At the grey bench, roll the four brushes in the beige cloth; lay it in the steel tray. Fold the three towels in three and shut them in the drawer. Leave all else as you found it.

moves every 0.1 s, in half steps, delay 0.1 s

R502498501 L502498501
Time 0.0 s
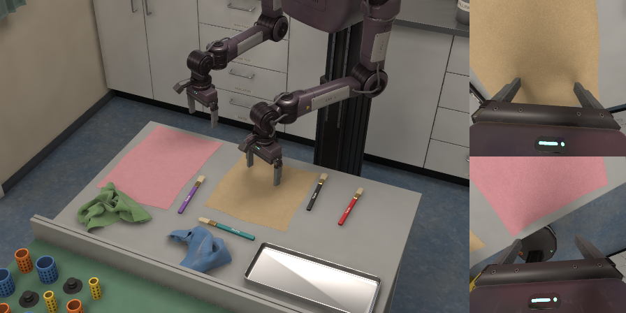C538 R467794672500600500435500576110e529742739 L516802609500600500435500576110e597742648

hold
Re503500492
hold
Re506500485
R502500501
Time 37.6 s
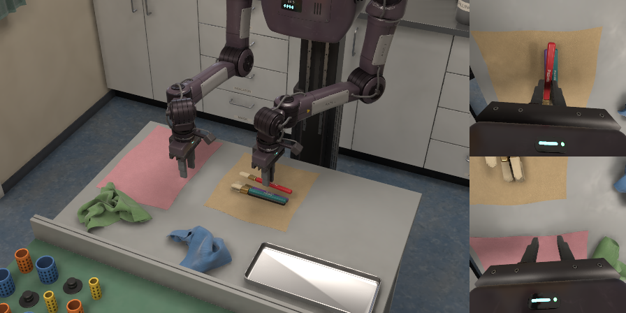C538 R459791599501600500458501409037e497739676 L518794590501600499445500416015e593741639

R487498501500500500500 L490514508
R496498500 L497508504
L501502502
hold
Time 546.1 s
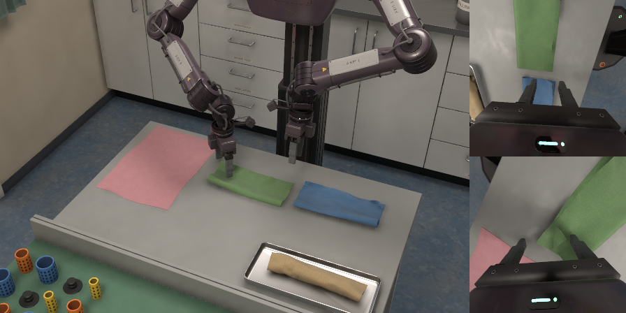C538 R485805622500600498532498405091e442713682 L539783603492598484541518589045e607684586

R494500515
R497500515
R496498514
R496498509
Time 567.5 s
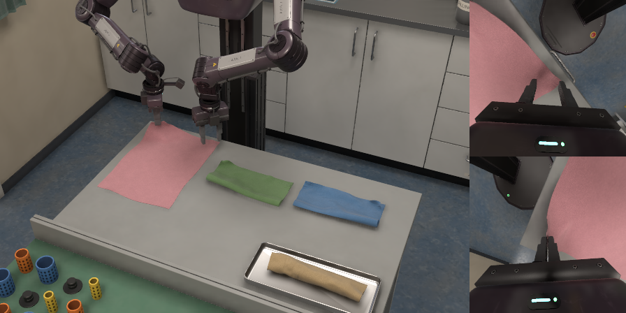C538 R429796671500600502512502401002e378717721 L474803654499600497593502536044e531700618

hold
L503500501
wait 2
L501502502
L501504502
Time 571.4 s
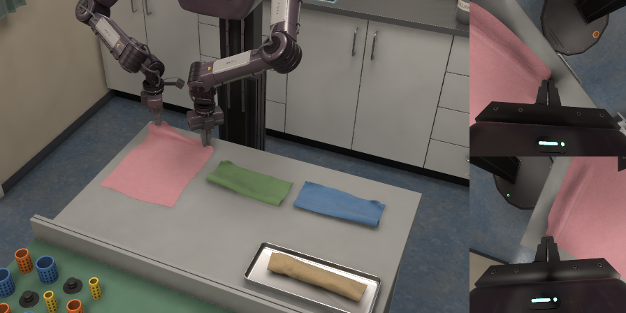C538 R429796671500600502512502401002e378717721 L470806653499600497594502534003e527702619

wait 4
R501500502 L502486499500490500500
R501502502500502500500e493492492 L500468496503480501500
R500502500e491488489 L497462495504476500500
R501498497499502498500e492490490 L498464492505474497500
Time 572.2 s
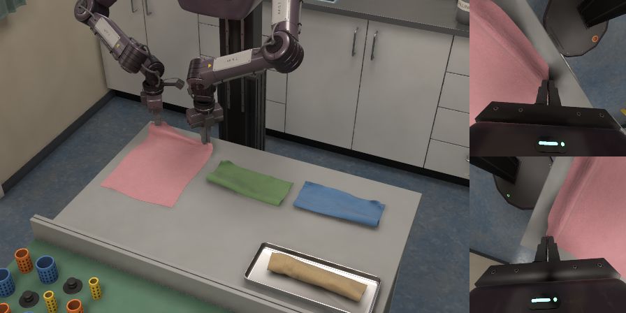C538 R429797671500600502511502401002e377717721 L470802652499600498590502543003e528701618

R502498499502506499500e492492490 L498466492505474497500
R498494497502512499500e496490484 L496470489505474497500
R495486487503518498500e493484474 L493472483505474497500
R489478481506524499500e492480465 L490474478505474497500
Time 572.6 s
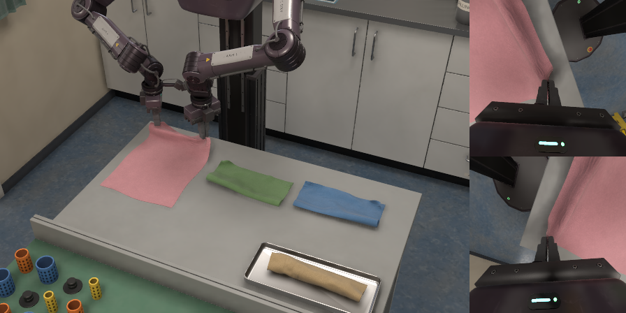C538 R428796669501600503505502400002e376714719 L469795649501600502580498560003e530699617

R488474475506526499500e492476461 L489478476505474497500
R486474471506526499500e493476463 L490482474504474495500
R485478469504526500500e496478463 L490484474503474496500e489482492
R486484471505526502500e497478465 L490486474503474496500e485474490
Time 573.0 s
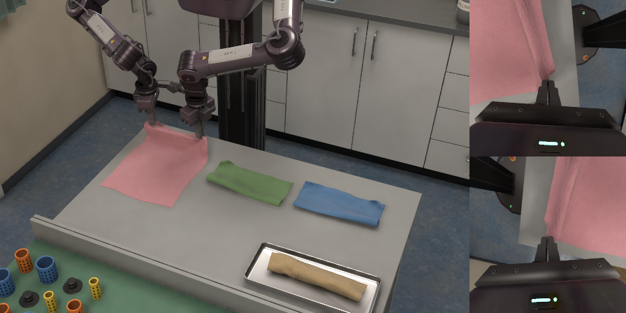C538 R425791663503600507485507401002e374710711 L466791643503600506566493575003e530697616

R484488472507526501500e499478466 L489488472504474495500e484478493
R483490470507524501500e500478468 L488490470504476495500e483480494
R485494469505524502500e500478468 L488494470504476495500e480478493
R485498469505526502500e502478467 L487496468503476496500e482486496
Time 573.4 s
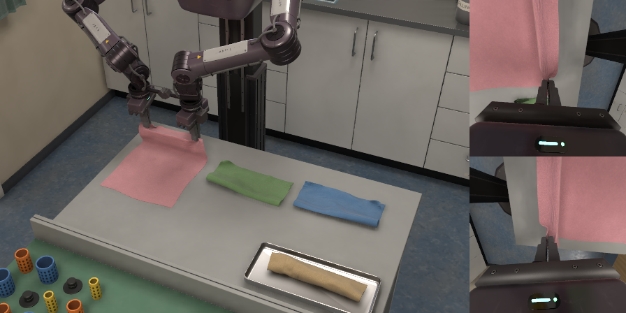C538 R422788656505599510467511406002e373705704 L463788637504599510551489586003e527692615

R483500470505526502500e504478466 L487500468502474495500e484498500
R485502469505524502500e506478465 L488502470503474494500e481502503
R483504470505524502500e509480463 L490504469503476494500
R483506470508526502500e512480464 L491506471503476494500
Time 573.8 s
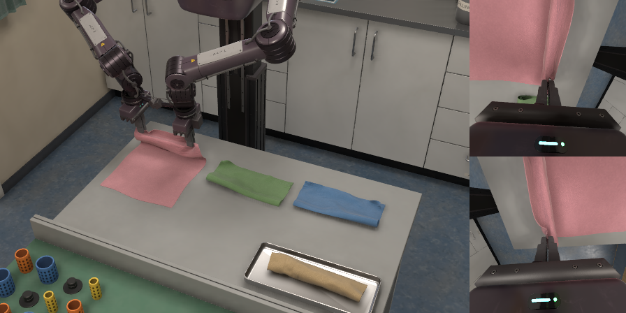C538 R418789649507599514450515415002e374700698 L459789630506599514533485593003e523691614

R484510472508526502500e515482464 L490510474503474494500
R487512473506526503500e518484463 L490512474501474493500
R488516475506526503500e521488463 L490514474501474493500
R487518477506526503500e522490465 L492518477503474494500
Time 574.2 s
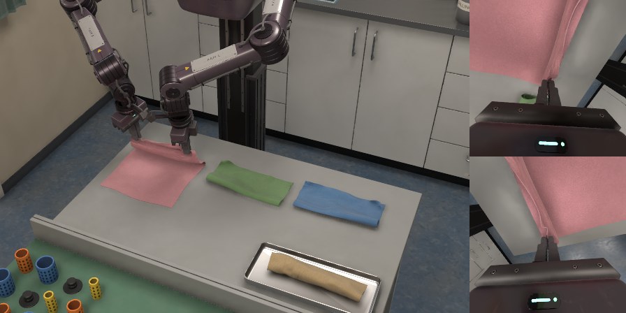C538 R415792642508598518434519428002e376696690 L457791623508598517513482597003e519692616

R490520483506526503500e524492466 L494520481503474494500
R494522485506526503500e526498469 L496522484502474492500
R493526488507526505500e530506472 L496524489502474492500
R495528491507524505500 L498528492501474493500
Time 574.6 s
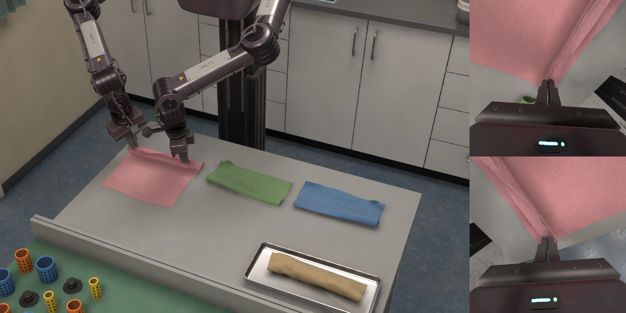C538 R413797638510597521420521444002e381694684 L455796619510597522492479597003e513695618

R497530495506524503500 L499530494501474493500e462512519
R498530497506524503490 L498528497502476492500e457506522
R500518500505516502500 L500516500502486495500e470504517
L501504502499496498500e486502508
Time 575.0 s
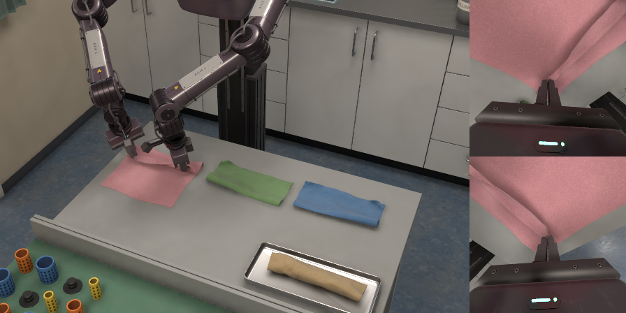C538 R412803636512596525411521460002e387698680 L454803617511596525474478594003e506697622

hold
R502498503 L504498503
hold
hold
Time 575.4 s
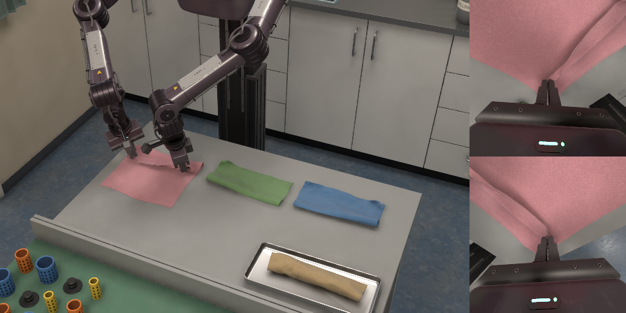C538 R412804636512596525411522460002e387698680 L454803617511596525473479594003e505697622

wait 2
R503482505495494503500 L506482506497506502500
R507464508490490503500 L507466508494510506500
R508458510490488503500 L508460510492512507500
R507462512490486503500 L509464511492514507500
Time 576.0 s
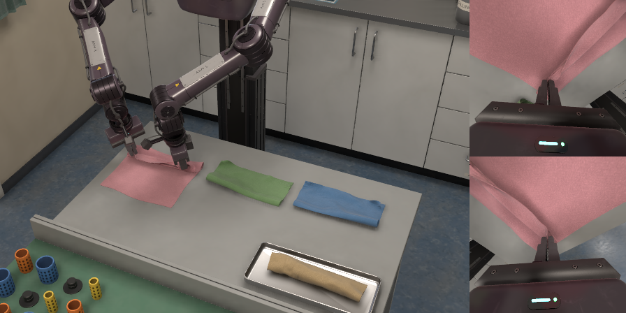C538 R412800637510597522412519456002e384697682 L454800618510597522477481595003e509696620

R506466515489484501500 L509468511492514507500
R506468515489484501500 L508470514494516506500
R509470516492480502500 L510470517494520506500
R510470517492476502500 L510470517492524507500
